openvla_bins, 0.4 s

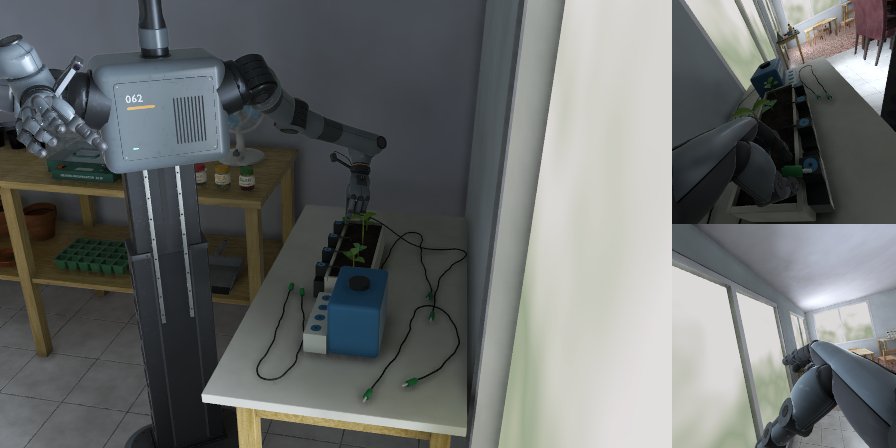R -408 -135 1035, 75 63 -20, -24 -2 -97, 96, tips 17 -13 122, 29 106 123, 6 107 125, -18 107 121. L 44 -28 2111, -22 90 38, -18 -42 89, 12, tips 17 -27 123, 25 -66 125, 6 -44 75, -13 -40 67. Base. Camera 997, 1 -90 -43

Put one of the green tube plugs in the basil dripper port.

128 128 128 128 128 128 255 128 128 128 128 128 128 128 128 128 128 128 128 129 131 129 128 129 126 31 128 128 128 128 128 128 128 128 128 128 128 128 128 128 128
